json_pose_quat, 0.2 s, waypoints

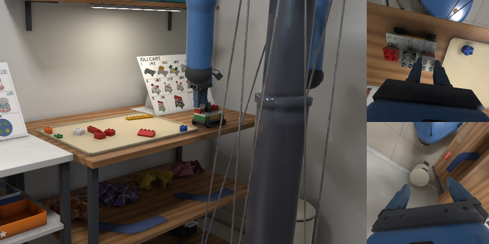R 325 -304 115, 0 0 -100, 34 94 0, 94. L 432 51 97, 0 0 -100, -42 91 0, 30. Base. Camera -1282 786 487, 90 -35 -25, -35 -94 4
{"right": {"position": [0.325, -0.304, 0.115], "rotation": [0.000, -0.171, -0.985, -0.001], "gripper": 0.094}, "left": {"position": [0.432, 0.051, 0.097], "rotation": [0.001, -0.213, 0.977, -0.001], "gripper": 0.030}, "base": [0.000, 0.000, 0.000]}

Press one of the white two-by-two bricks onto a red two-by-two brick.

{"left": {"position": [0.432, 0.052, 0.087], "rotation": [-0.001, -0.212, 0.977, 0.000], "gripper": 0.000}}
